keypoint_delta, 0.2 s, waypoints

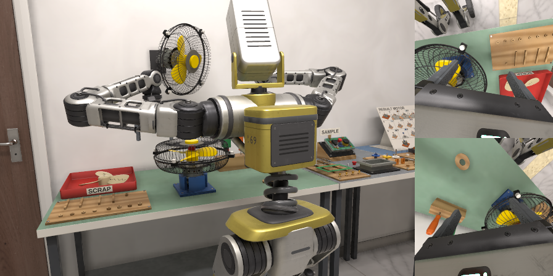R 177 154 1208, -22 97 10, -40 0 -92, 110. L -197 156 1045, 0 100 0, -100 0 7, 110. Base. Camera 407, -1 16 99, 100 4 0

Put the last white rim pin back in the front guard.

done
